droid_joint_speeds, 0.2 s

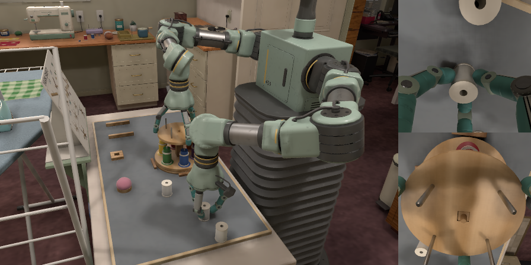R joints 100 14 -96 101 -113 102 79, 452 0 129, 0 0 -100, -91 42 0, 138, tips 0 -79 147, 66 38 147, -66 38 147. L joints 96 53 -108 107 -118 91 74, 473 294 44, 0 0 -100, 67 74 0, 25, tips 0 19 146, 18 -10 146, -18 -10 146. Torso joints 367. Base. Camera 723 910 638, -31 -82 -48, -94 34 2

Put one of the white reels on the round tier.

[0.02, 0.01, 0.01, 0.02, 0.02, 0.01, 0.00, 0.00, 0.000, -0.021, -0.003, 0.021, 0.014, -0.003, -0.021, 0.014, -0.003, 0.00, 0.00, 0.00, 0.00, 0.00, 0.00, 0.00, 0.93, 0.000, 0.000, 0.000, 0.000, 0.000, 0.000, 0.000, 0.000, 0.000, 0.000, 0.000, 0.000, 0.00]
